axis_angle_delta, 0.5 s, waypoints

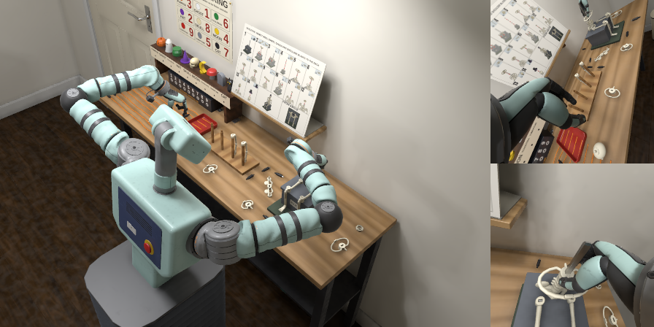R 623 -105 192, 19 31 -93, 86 -51 1, 11, tips 13 22 104, 13 54 106, 6 38 54. L 404 426 249, 0 -1 -100, -82 57 0, 14, tips 13 -21 105, 13 -58 106, 6 -37 62. Base. Camera -436 -876 1409, 50 54 -68, 74 -67 1

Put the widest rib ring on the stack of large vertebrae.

right position: 0.0 0.0 -1.7; gripper: 1.3; thumb: 0.0 -0.1 0.0; index: 0.0 0.1 0.0
left position: 0.0 0.0 0.0; rotation: 0.99 -0.11 0.08 0.1; gripper: 1.4; thumb: 0.0 0.0 0.0; index: 0.0 0.0 0.0; middle: 0.0 0.0 0.0
base: 0.0 0.0 0.0
